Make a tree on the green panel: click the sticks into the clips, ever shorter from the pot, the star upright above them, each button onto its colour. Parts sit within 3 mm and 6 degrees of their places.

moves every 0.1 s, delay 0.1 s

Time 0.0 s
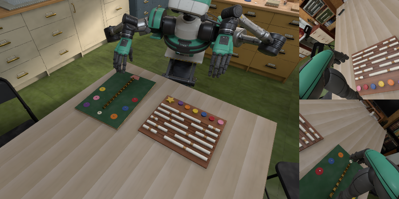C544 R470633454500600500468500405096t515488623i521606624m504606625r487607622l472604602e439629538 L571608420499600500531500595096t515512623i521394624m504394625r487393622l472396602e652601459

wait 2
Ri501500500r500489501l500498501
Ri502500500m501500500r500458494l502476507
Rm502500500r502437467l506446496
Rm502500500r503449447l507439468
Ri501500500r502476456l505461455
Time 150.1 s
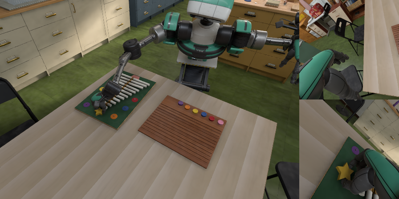C544 R434681417499600501411499546016t516528624i515571626m506545562r490542556l478542551e476628488 L650608411499600500507500600096t515512623i521394624m504394625r487393622l472396602e705610480

Rt499493500i500503500m500498507r500499504l501497503
Ri500501500m500499508r501497504l501498505
Rm500500506r500499505l500499503
R500499500m500500505l500500502
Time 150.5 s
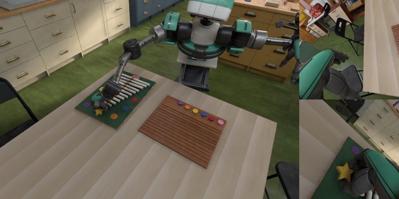C544 R434681417499600501411499546023t515521624i515575626m506543570r490540560l479539555e476628488 L650608411499600500507500600096t515512623i521394624m504394625r487393622l472396602e705610480

R500497500r500500504l500500502
R501493500m500500502r500500502
R500488501r500500502l501500502
R501487502500498500500r500500502l501500502
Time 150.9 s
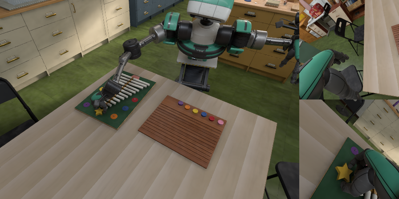C544 R434680417499600501411499546024t515520624i515574626m506543574r490540565l478539558e476628488 L650608411499600500507500600096t515512623i521394624m504394625r487393622l472396602e705610480

R502489505500494500500e489494512
R503492508499489501500l500500501e483495522
R505493512499484501500
R508493516499482501500
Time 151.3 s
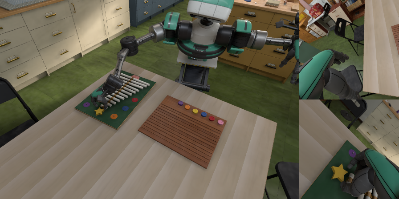C544 R435675419498600500407498536024t515520624i515574626m506543574r490540566l479539559e471625494 L650608411499600500507500600096t515512623i521394624m504394625r487393622l472396602e705610480

R509494518499481501500
R509495518499481500500
R509495518499481500500
R510496519499481501500
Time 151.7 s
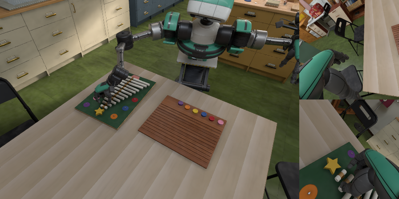C544 R439673427497600498400497509024t515520624i515574626m506543574r490540566l479539560e463625509 L650608411499600500507500600096t515512623i521394624m504394625r487393622l472396602e705610480

R510496519498481501500
R509497519498481500500
R509497518499482500500
R509497518499482500500
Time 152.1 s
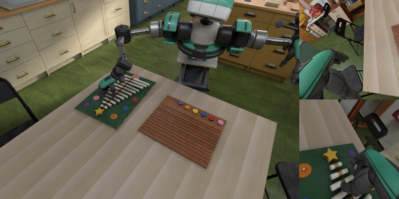C544 R443672434497600495402496481024t515520624i515574626m506543574r490540566l479539560e458622525 L650608411499600500507500600096t515512623i521394624m504394625r487393622l472396602e705610480

R509497519499481501500
R509497519499481501500
R509498519499481500500
R509498519498481500500
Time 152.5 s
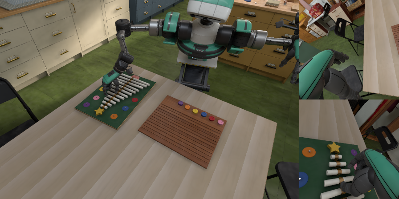C544 R447671442497600493411494455024t515520624i515574626m506543574r490540566l479539560e458618540 L650608411499600500507500600096t515512623i521394624m504394625r487393622l472396602e705610480

R509497519498481501500
R509498518499481501500
R509498518499481500500e509490532
R509498518498481500500e511492531
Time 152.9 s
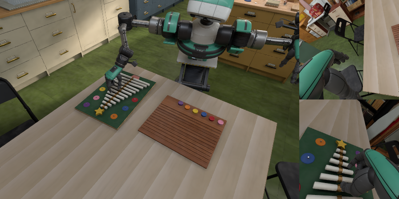C544 R450670450498600491427492432024t515520624i515574626m506543574r490540566l479539560e460613554 L650608411499600500507500600096t515512623i521394624m504394625r487393622l472396602e705610480

R508498519498482500500
R508498519498482501500
R509499519499481501500
R509499518499481501500
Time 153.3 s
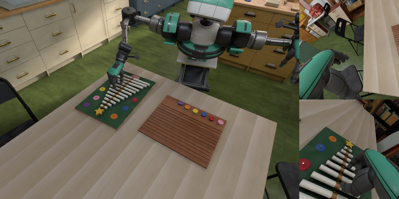C544 R454669458500599488449489415024t515520624i515574626m506543574r490540566l479539560e465609567 L650608411499600500507500600096t515512623i521394624m504394625r487393622l472396602e705610479

R509499518499481500500
R508499518499481500500e512493518
R508499518498481501500
R508499518498481501500
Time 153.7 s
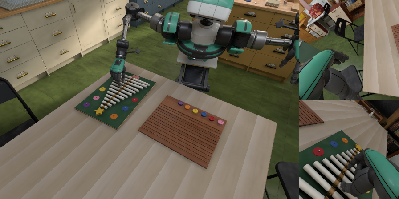C544 R458669465502599487475488404024t515520624i515574626m506543574r490540566l479539560e470605576 L650608411499600500507500600096t515512623i521394624m504394625r487393622l472396602e705610479

R508500519499481501500
R508499518499481501500
R509500518499481500500
R509500518499480500500
